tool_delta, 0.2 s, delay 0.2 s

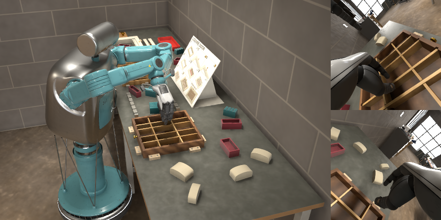R -4 790 1259, 2 100 -3, 36 -3 -93, 23, tips 15 20 125, 15 73 125, 6 43 74. L -19 916 1409, 4 100 -5, -33 6 94, 8, tips 16 -31 125, 16 -63 125, 6 -43 74. Base. Camera 978, -1 52 86, 100 2 0

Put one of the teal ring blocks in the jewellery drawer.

R551412529502501454513t499491500i500509500m500500499 L455569487500500500501t500500500i500500500m500500500 B500500500
